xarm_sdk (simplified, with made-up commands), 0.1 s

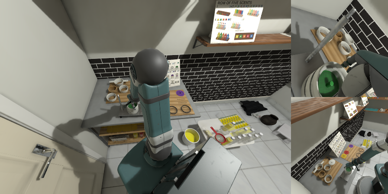R 463 -108 939, 0 -5 -100, 98 -22 1, 72, tips 15 -13 123, 15 104 124, 6 44 63. Base. Head -39 49. Camera 0 123 1598, 51 -42 -75, -63 -77 0
arm.set_servo_cartesian([463.4, -108.3, 938.9, 179.6, 3.1, 77.3])
arm.set_gripper_position(636)
arm.move_thumb(15.0, -12.6, 122.8)
arm.move_index(14.9, 104.0, 124.2)
arm.move_middle(6.5, 44.5, 63.3)
base.move(0.0, 0.0, 0.0)
head.move(-39.4, 48.7)

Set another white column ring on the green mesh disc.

arm.set_servo_cartesian([463.4, -108.4, 938.7, 179.6, 3.0, 77.4])
arm.set_gripper_position(658)
arm.move_thumb(15.0, -13.1, 122.3)
arm.move_index(15.0, 107.7, 123.4)
arm.move_middle(6.5, 44.4, 69.5)
base.move(-0.1, 0.0, 0.0)
